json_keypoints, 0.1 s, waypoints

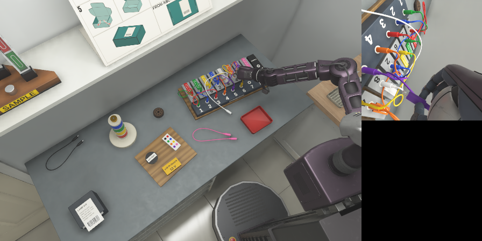R 639 -44 166, 70 -22 -68, 30 95 0, 0, tips 15 29 90, 16 47 92, 6 38 53, -9 36 47, -19 35 42. Base. Camera 11 481 1261, 40 -13 -91, -35 -94 -2
{"arm": {"points": [554.7, -17.1, 247.1, 635.6, -53.5, 165.7, 641.8, -34.0, 165.8], "thumb": [15.1, 29.3, 90.0], "index": [15.7, 46.6, 91.7], "middle": [5.7, 38.0, 52.9], "ring": [-8.8, 35.8, 47.0], "little": [-18.5, 35.4, 42.4]}, "base": [0.0, 0.0, 0.000]}

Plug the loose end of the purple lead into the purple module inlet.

{"arm": {"points": [574.1, -48.0, 233.7, 669.0, -81.5, 167.6, 673.9, -62.1, 167.7], "thumb": [18.7, 52.5, 73.3], "index": [20.9, 25.0, 73.4], "middle": [5.7, 37.1, 54.0], "ring": [-9.1, 36.2, 47.9], "little": [-18.0, 34.9, 42.8]}, "base": [0.3, 0.1, 0.000]}
